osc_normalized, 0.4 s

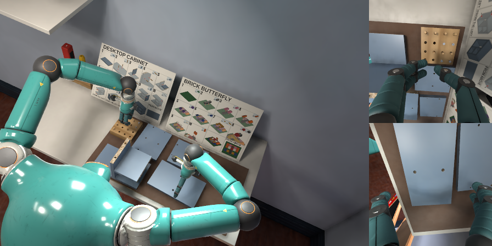R 378 -273 100, 1 1 -100, 100 -7 1, 126, tips 0 -87 138, 12 86 139, -12 86 139. L 503 88 153, -1 1 -100, 100 1 -1, 13, tips 0 16 145, 12 -14 147, -12 -15 147. Base. Camera -193 -352 1284, 58 14 -80, 41 -90 13

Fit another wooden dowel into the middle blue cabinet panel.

[0.000, 0.000, 0.000, 0.000, 0.000, 0.000, -1.00, 0.000, 0.000, 0.000, 0.000, 0.000, 0.000, 0.000, 0.000, 0.000, 0.067, 0.031, -0.331, 0.000, 0.000, 0.000, 0.80, 0.000, 0.000, 0.000, 0.000, 0.000, 0.000, 0.000, 0.000, 0.000, 0.000, 0.000, 0.000]
